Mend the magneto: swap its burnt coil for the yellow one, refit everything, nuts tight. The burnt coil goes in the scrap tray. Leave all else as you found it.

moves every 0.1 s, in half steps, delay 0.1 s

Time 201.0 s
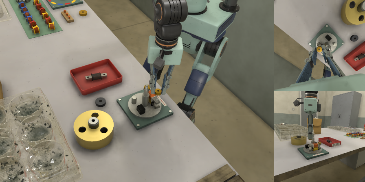C546 R531661406500600500400500500021e511554482

R498522499
R500516500
R500516500
hold
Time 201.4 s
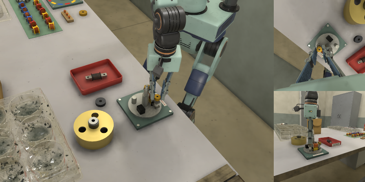C546 R531666406500600500400500500021e510555481

R500504500
hold
hold
R500504500499548502500
R500504500499598502500
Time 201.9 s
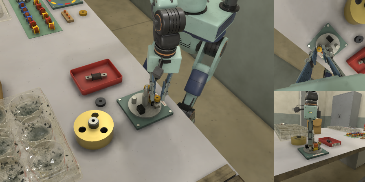C546 R531666406500600500400500504021e510555481

R500504500500614500500
R500504500500616500500
R500504500499618502500e536478491
R500504500499618502500
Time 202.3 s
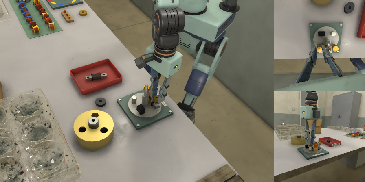C546 R531667406500600500437500578021e517550479

R500504500500618500500
R500504500500618500500
R500504500500618500500
R500504500500618500500
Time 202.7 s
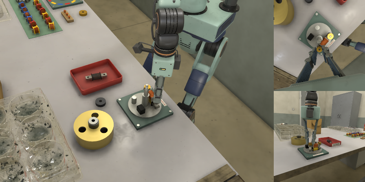C546 R531667406500600500520500598021e525545478

R500504500499618502500
R500504500499616502500
R500504500500616500500
R500504500500616500500
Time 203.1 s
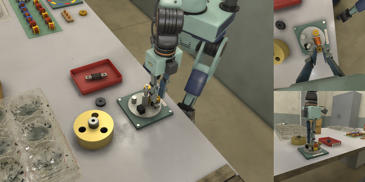C546 R531667406500600500588500548021e533542475

R500504500500616500500
R500504500500618500500
R500504500500618500500
R500504500500618500500
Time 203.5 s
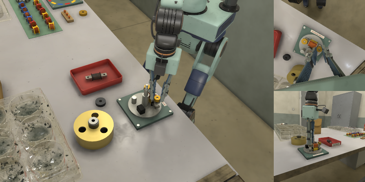C546 R531667406500600500593499463021e541540473

R500504500500618500500
R500504500500618500500
R500504500500616500500
R498504499500616500500
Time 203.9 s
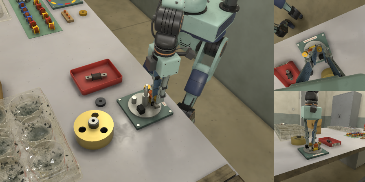C546 R531667406500600499521499402021e550539470

R498504499500618500500
R499504502500620500500
R499504502502618501500e528504489
R499504502502620501500
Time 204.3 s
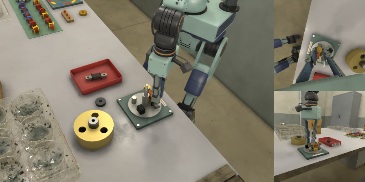C546 R531667406500600500439500421021e557540468

R499504502500618500500
R499504502500618500500
R499504502502618501500
R499504502502612501500
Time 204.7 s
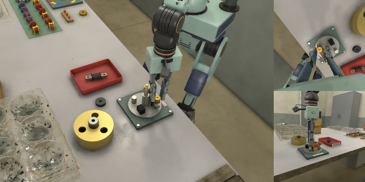C546 R530667406500600499400500496021e564541466

R499504502502572501500
R499504502500526500500
hold
hold
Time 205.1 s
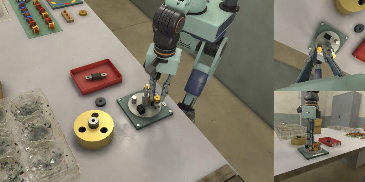C546 R530667406500600499404500527021e567542465

R499504502502500499510
R499504502502500499507
R500502500500500500500
hold
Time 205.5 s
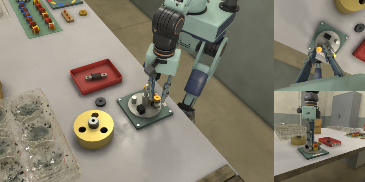C546 R530668406500600500404500527029e567542464

R500500500500492500500
R500500500500452500500
R500498500500410500500
R500498500500388500500
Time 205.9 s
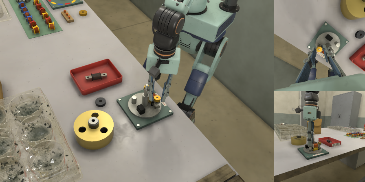C546 R530667407500600500400500492028e564541465

R501498498500384500500
R500500500500386500500
R500500500500384500500
R500500500501382498500
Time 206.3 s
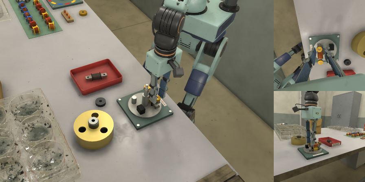C546 R530667406500600500433500426029e559540467

R500500500501382498500
R500500500500384500500
R500500500500386500500
R500500500501384498500e459500514
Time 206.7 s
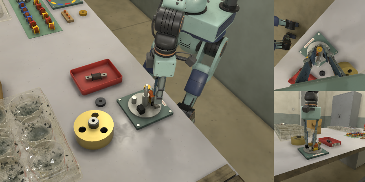C546 R531667406500600500526500403029e550540470

R500500500501386498500
R500500500500384500500
R500500500500386500500
R500500500500386500500
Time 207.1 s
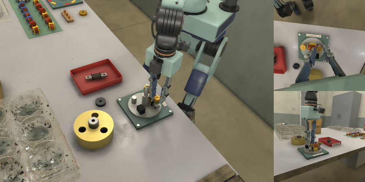C546 R531667406500600500585500448029e544540472

R500500500501384498500
R500500500501382498500
R498500499500382500500
R500500500500384500500
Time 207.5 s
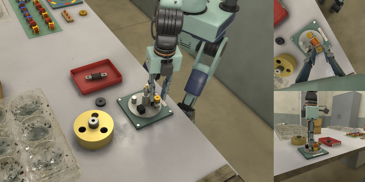C546 R531667406500600500594500533029e537541474

R502500501500386500500
R500500500500386500500e460514512
R500500500500386500500
R498500499500386500500
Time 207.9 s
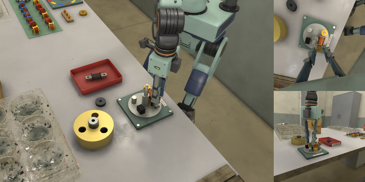C546 R531667406500600500536500593029e529544477

R500500500500384500500
R500502500500386500500
R502502501502384501500
R500502500502384501500
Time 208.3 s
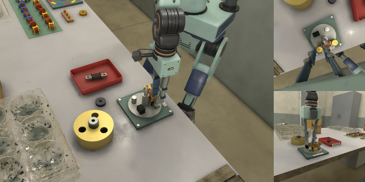C546 R531667406500600500452500588029e521547479

R500500500501384498500
R500500500501384498500
R500500500500394500484e461530508
R500502500500434500500
